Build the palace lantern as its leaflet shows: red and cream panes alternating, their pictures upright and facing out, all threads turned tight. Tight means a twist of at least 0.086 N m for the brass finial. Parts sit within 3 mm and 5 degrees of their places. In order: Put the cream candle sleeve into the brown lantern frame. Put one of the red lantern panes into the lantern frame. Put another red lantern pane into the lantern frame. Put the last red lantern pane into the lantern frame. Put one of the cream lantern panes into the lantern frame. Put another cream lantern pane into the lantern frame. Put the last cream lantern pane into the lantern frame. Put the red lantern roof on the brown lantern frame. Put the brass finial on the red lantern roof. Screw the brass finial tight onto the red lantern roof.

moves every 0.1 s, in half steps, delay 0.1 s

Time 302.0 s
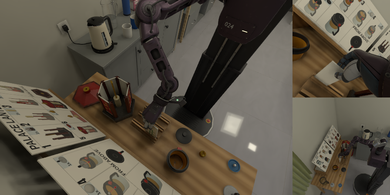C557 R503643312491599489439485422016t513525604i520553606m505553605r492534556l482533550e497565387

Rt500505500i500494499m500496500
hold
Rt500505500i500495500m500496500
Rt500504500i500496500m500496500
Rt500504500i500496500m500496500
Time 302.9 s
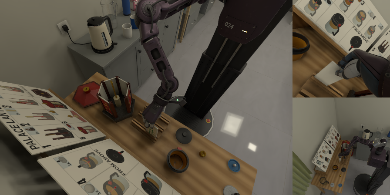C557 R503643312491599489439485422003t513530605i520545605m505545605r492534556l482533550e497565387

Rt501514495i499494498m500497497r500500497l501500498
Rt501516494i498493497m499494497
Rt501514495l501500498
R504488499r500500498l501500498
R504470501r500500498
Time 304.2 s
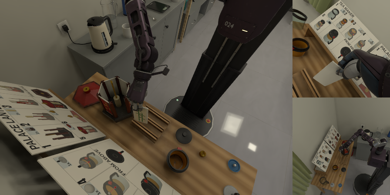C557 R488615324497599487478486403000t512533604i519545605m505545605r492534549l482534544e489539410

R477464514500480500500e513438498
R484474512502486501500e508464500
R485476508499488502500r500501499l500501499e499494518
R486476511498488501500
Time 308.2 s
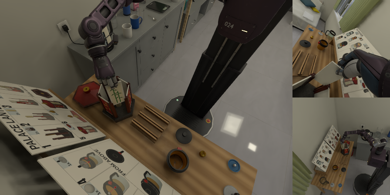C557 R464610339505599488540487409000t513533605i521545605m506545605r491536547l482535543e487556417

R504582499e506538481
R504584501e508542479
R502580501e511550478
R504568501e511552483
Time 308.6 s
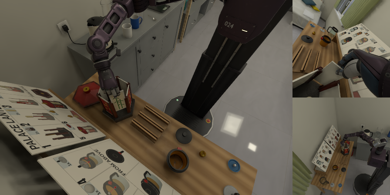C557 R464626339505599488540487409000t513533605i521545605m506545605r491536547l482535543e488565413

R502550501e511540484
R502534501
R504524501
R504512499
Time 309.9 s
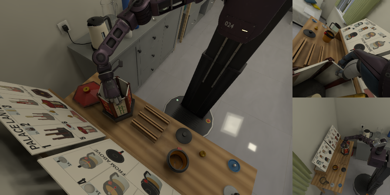C557 R464637339505599488540487409010t513528605i521550606m506551605r491536547l482535543e491572410

Rt500477500i500523500m500523500r500499504l500498504
Ri499516500r500499503l500499503
Rr500500505l500500502
Rl500500501
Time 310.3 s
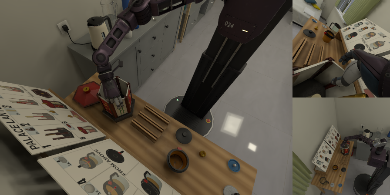C557 R464637339505599488540487409055t513506605i521573606m506573605r492534552l482533547e491572410

Rr500500504l500500501
Rr500500502l500500501
Rl501500501
R504496501l501500501
R504488501l500500501
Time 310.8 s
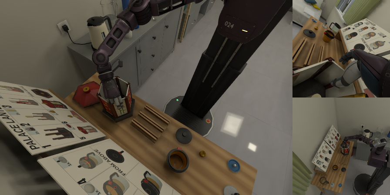C557 R464637339505599488540487409056t513505605i520573606m506573605r492534555l482533548e491572410

R502472501l500500502
R502450501
R504428499
R504426499
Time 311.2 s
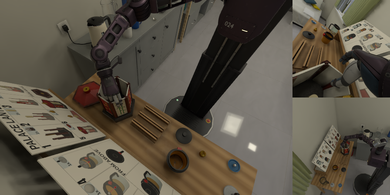C557 R464629339505599488540487409056t513505605i520573606m506573605r492534556l482533550e489567414

R504440501
R504462501
R504480499
hold
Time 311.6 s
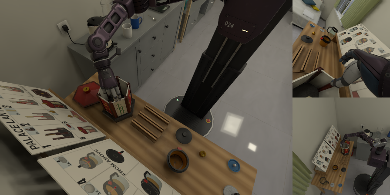C557 R464620339505599488540487409056t513505605i520573606m506573605r492534556l482533550e488562416

hold
R502500501
hold
hold
B501499500
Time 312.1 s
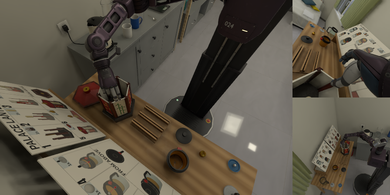C557 R464620339505599488540487409056t513505605i520573606m506573605r492534556l482533550e488562416

B507495500
B519488499
B532480499
B543473498
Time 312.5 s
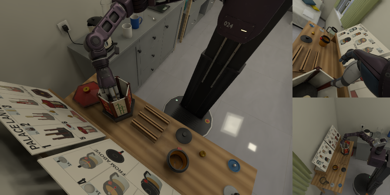C557 R460619338504599488539487409056t513505605i520573606m506573605r492534556l482533550e480563414

B549470498
B548470498
B543473499
B533479499
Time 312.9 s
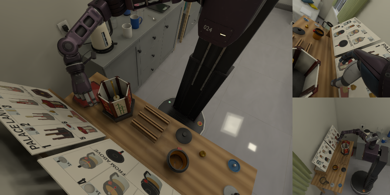C557 R435621331505599488539487409056t513505605i520573606m506573605r492534556l482533550e457562408

B521487499
hold
hold
hold
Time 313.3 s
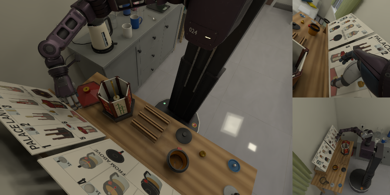C557 R427620329505599488539487409056t513505605i520573606m506573605r492534556l482533550e451562407

hold
hold
hold
hold
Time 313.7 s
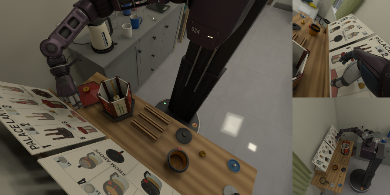C557 R427620329505599488539487409056t513505605i520573606m506573605r492534556l482533550e452563406

hold
R499508516500508500500
R490522533502516501500
R478540558502528501500
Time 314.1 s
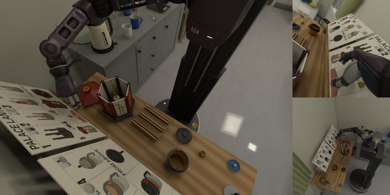C557 R427621331505599488536487407056t513505605i520573606m506573605r492534556l482533550e451563409

R472550573502536501500
R468558586502542501500
R467560588504544501500
R468560586504544501500e509508559
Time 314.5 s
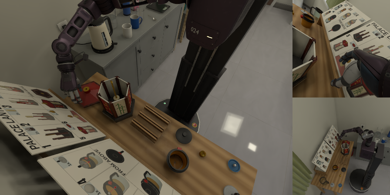C557 R420632346501599489512489401056t513505605i520573606m506573605r492534556l482533550e452566423

R469560585504542501500e512508552
R466562586502544501500e512512545
R466562586502542501500
R471558577502538499500
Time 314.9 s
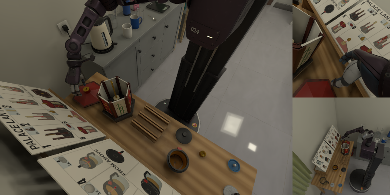C557 R413644363498600491482491402056t513505605i520573606m506573605r492534556l482533550e454568432

R476552566504532499500
R481548551502526501500
R487542538502520501500
R494530521502512501500
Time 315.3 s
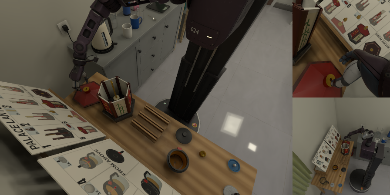C557 R408655375497600493462492408056t513505605i520573606m506573605r492534556l482533550e457573435

R498512506
hold
hold
hold
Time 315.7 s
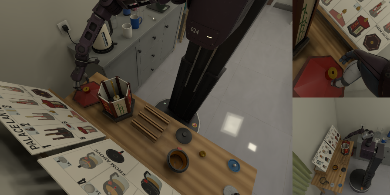C557 R407658377497600494459493409056t513505605i520573606m506573605r492534556l482533550e457574434

hold
R504512499t500503500i500497500m500496500
R504526499
R504536499e514544489
R502536499i499500500e516544488
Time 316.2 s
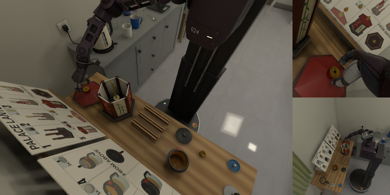C557 R407662377497600494459493409051t513507605i520571606m506570605r492534556l482533550e458579433

R504534499t500509499i499496499m500495499r500500499l500500499
R502528499t500503500i500499500m500498500r500500499l501500500
R502516501t501513498i500493499m500494499r500500498l500500498
Rt500497500i500501500m500503500r500500501l500500501
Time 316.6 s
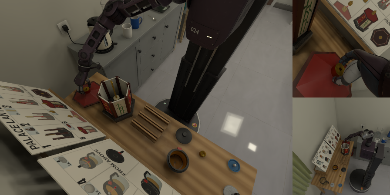C557 R408668377497600494459493409041t513514604i520567605m506566605r492534555l482533549e460585430

Ri500502500r500500501l500500501
R502498499t499492500
Rt500496500
Rt500506500i500495500m500495500
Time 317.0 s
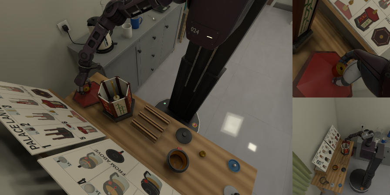C557 R408668377497600494459493409048t513509604i520569605m506570605r492534555l482533550e460585430

Rt500506500
Ri500495500
Rt500504500i500495500m500496500
Rt500504500i500495500m500496500
